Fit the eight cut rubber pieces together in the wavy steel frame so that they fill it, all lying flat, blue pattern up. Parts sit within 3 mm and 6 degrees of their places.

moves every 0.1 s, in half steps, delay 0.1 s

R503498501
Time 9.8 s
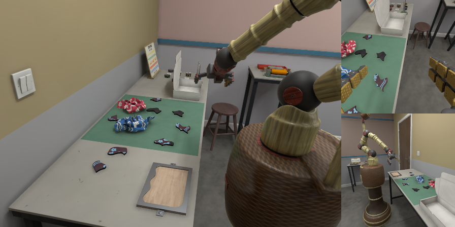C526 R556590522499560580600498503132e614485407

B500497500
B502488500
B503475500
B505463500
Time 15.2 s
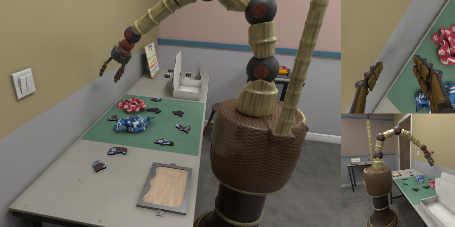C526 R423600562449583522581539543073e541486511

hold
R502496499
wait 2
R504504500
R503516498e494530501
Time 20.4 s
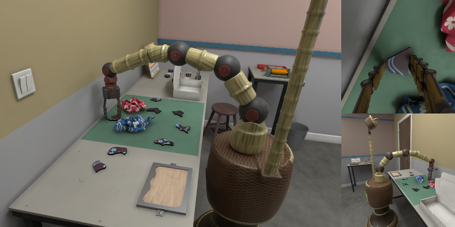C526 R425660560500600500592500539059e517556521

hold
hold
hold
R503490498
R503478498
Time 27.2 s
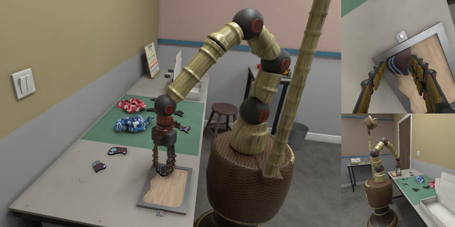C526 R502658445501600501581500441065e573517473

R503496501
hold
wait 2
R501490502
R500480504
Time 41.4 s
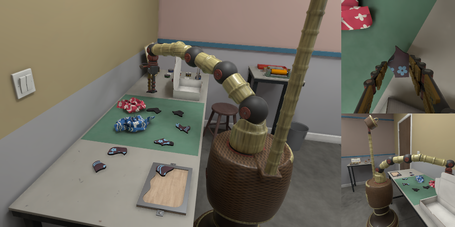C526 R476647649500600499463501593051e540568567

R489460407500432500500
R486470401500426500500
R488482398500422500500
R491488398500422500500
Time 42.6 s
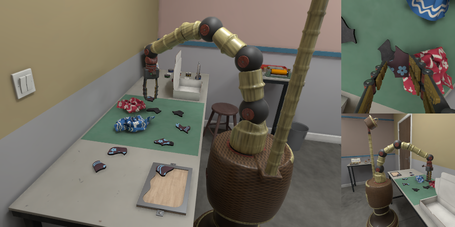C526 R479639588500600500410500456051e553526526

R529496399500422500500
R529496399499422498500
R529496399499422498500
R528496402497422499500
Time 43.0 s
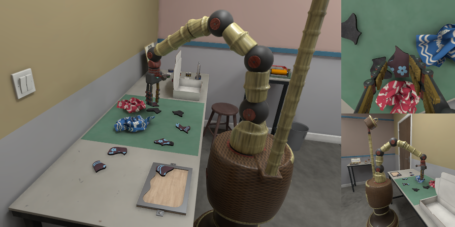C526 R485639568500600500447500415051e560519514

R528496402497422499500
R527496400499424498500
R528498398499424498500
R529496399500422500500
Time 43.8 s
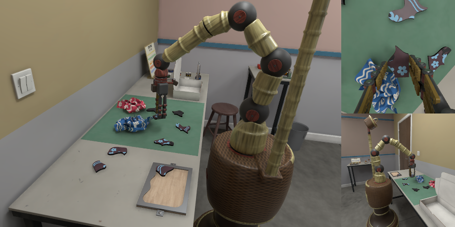C526 R496640529500600500550500414051e576512495

R527516400497422499500
R528518402497422499500
R527514403497422499500
R524510402498424501500
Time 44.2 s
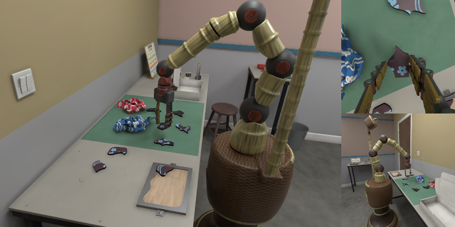C526 R501644511501600500585500447051e580511491

R519504403498424501500
R517504402497422499500
R511502401497422499500
R511504401497422499500
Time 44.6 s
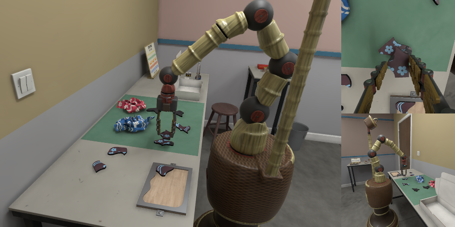C526 R505645489501600500600499505051e585510485

R513502400498422501500
R519502398498422501500
R526502399497422499500
R531504398497422499500
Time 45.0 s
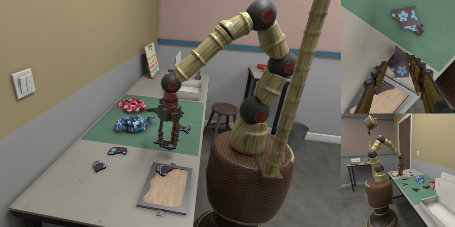C526 R507646471500600501586500551051e587510483

R534504401497424499500
R539506405497424499500
R540510414497428499500
R540514426497436499500
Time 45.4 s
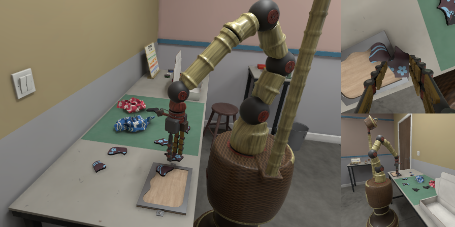C526 R515648449500600501543499590051e588510479

R532520444497452499500
R523522463497468499500
R510520482497484499500
R504514495
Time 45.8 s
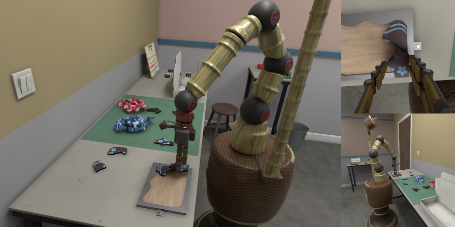C526 R520653441500600501518499598051e586511476

R501506502
R501500502
hold
hold
hold
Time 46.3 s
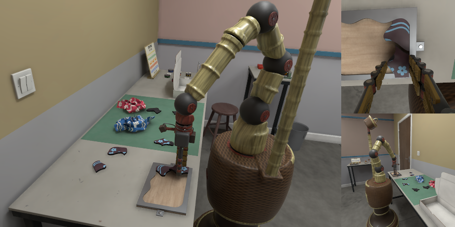C526 R520654440500600500518500598051e586511476

hold
R501498506
hold
R501498506
hold
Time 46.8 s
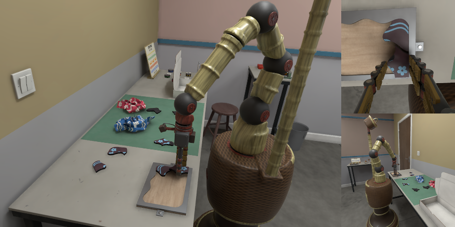C526 R520655441500600500518500598051e586511476

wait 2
R501500502
R500504500
R502508499
R502508499
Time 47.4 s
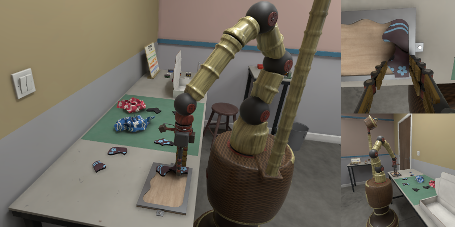C526 R520655441500600500518500598051e584512476

R501504502
R499500503
R500500504
R502504503
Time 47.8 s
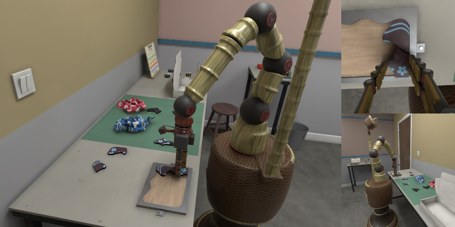C526 R520657441500600500518500598051e584512475

R504504502
R504504502
hold
hold
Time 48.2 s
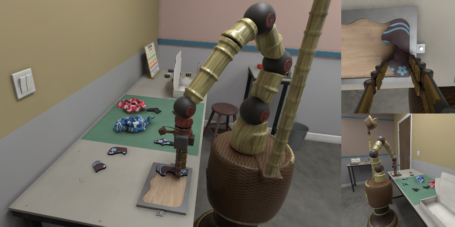C526 R520658441500600500518500598051e583512475

R502498503500500500509
hold
hold
hold
R503498501
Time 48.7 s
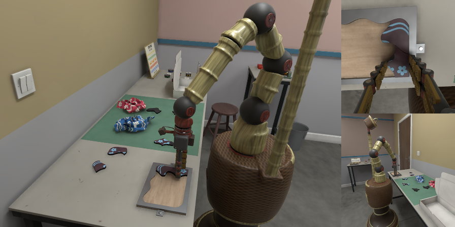C526 R520658441501600500518500598055e583513475

hold
hold
hold
R501490502
R502480503
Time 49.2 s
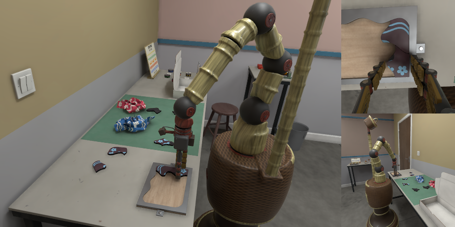C526 R520658441500600500518500598061e583513475

R498470508500508500500
R491466517500520500533
R482470532500538500500
R477476544500554500500
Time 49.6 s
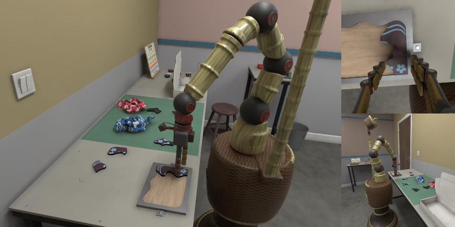C526 R518653443500600500527500596061e586511477

R471482554500568500500
R469486562500574500500
R471488568500578500500
R472488570501578502500
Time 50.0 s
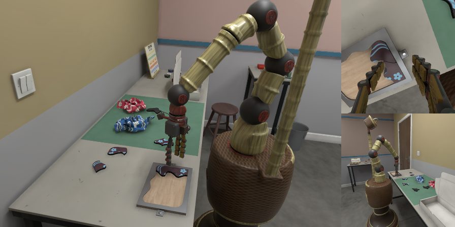C526 R512650454501600499568500573075e585510480

R475486573501580502500
R476486574501580502500
R479486575501578502500
R484486575502578503500
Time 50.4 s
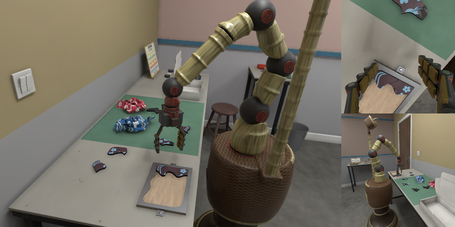C526 R507648469500600498597501526093e585510482

R486488575502578503500
R489488576500578504500
R493490574499578503500
R495490575499578503500
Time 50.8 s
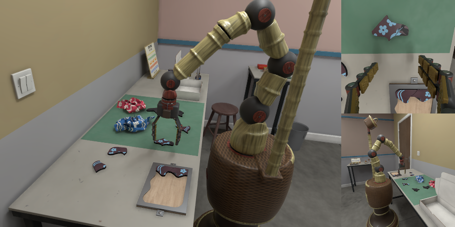C526 R504646482498600499598502478093e586509484

R499490573500578504500
R500490572500578504500
R504490570500578504500
R504492570498578504500
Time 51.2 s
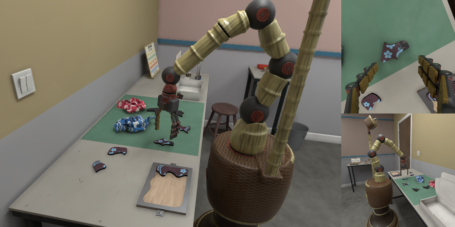C526 R503644498495600500566503425093e587509487

R501494569499578505500
R498494568500578507500
R494492569499578510500
R491490568498576513500
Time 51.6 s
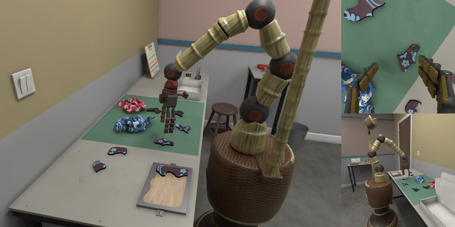C526 R503644510492600501524503403093e587509488

R489490569497576515500
R487488568497576515500
R485486569496576516500
R485488569497576518500
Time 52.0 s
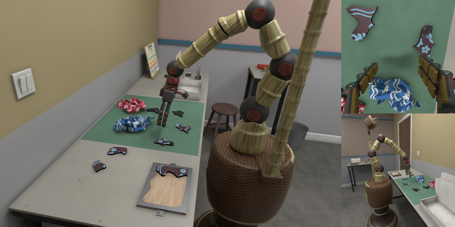C526 R501642523484599505470500405093e588509490

R485492569495576519500
R487494568493574520500
R485496569491574519500
R487498568491574519500
